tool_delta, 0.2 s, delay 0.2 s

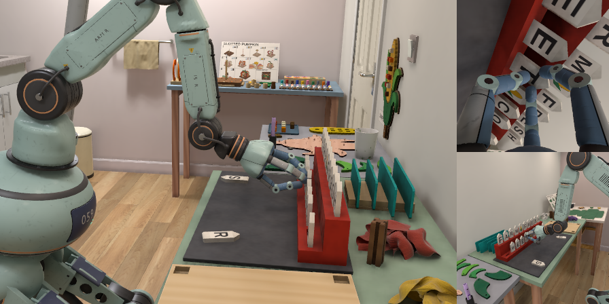R 180 389 1147, 91 41 -11, 41 -91 -5, 21, tips 0 -13 144, 20 8 146, -19 8 146. Base. Camera 1204, 1 27 96, 100 -2 0

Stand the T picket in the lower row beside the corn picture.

R500494503500500500486t500500499i490498496m510498496 B500500500
